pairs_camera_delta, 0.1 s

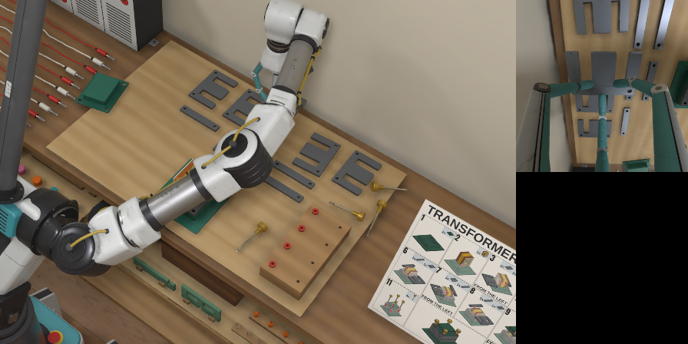R 37 -175 1908, -7 59 80, -89 33 -31, 30, tips 0 -24 197, 23 16 198, -10 7 196. Base. Camera 2343, 6 -59 -80

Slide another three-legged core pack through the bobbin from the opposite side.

position x=-6 y=+0 z=-40 rotation rx=+0.7 ry=-8.3 rz=-11.9 grip=+37 thumb thumb_x=+0 thumb_y=+52 thumb_z=-25 index index_x=-61 index_y=-39 index_z=-39 middle middle_x=+49 middle_y=-30 middle_z=-35 | base forward=+0 left=+0 turn_left=+0.0
